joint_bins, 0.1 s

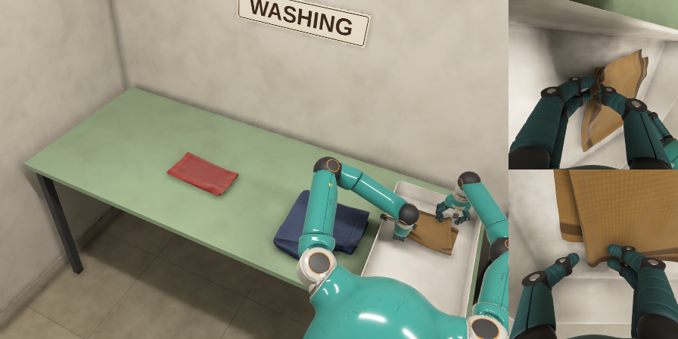R joints 121 36 -72 45 85 -87 -59, 719 -104 25, 16 1 -99, -9 100 -1, 41, tips 0 -30 146, 12 29 146, -12 29 147. L joints 141 52 -102 115 -107 69 99, 554 47 34, 51 0 -86, 86 1 51, 0, tips 0 8 145, 12 -6 145, -12 -5 147. Torso joints 315. Base. Camera -712 51 1297, 68 33 -66, 47 -88 3

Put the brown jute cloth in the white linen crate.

128 127 128 126 128 127 127 67 128 130 128 128 126 128 128 126 128 128 128 128 128 128 128 128 0 128 128 128 128 128 128 128 128 128 128 128 128 128
